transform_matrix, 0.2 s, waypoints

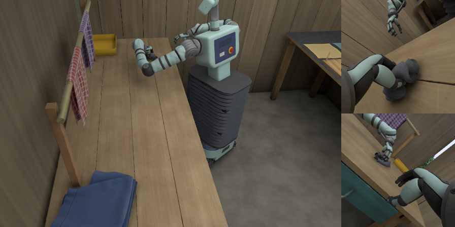R 473 -33 863, 23 36 -91, 50 76 42, 40, tips 13 13 104, 18 66 105, 4 66 105. L 509 237 824, 5 -24 -97, -23 94 -25, 12, tips 11 -24 104, 18 -48 106, 4 -48 106. Base. Camera -1019 1434 1893, 55 -52 -66, -66 -75 4
right matrix: -0.838 0.497 0.226 0.473 0.545 0.758 0.357 -0.033 0.006 0.422 -0.907 0.863; gripper: 0.040; thumb: 0.013 0.013 0.104; index: 0.018 0.066 0.105; middle: 0.004 0.066 0.105
left matrix: -0.972 -0.230 0.054 0.509 -0.236 0.942 -0.240 0.237 0.004 -0.246 -0.969 0.824; gripper: 0.012; thumb: 0.011 -0.024 0.104; index: 0.018 -0.048 0.106; middle: 0.004 -0.048 0.106
base: 0.000 0.000 0.000

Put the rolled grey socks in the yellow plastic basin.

right matrix: -0.838 0.497 0.226 0.473 0.545 0.759 0.356 -0.033 0.006 0.422 -0.907 0.863; gripper: 0.041; thumb: 0.013 0.012 0.105; middle: 0.004 0.066 0.106
left matrix: -0.967 -0.247 0.056 0.509 -0.253 0.935 -0.248 0.236 0.009 -0.254 -0.967 0.830; gripper: 0.000; thumb: 0.017 -0.064 0.084; index: 0.016 -0.019 0.090; middle: 0.004 -0.033 0.098
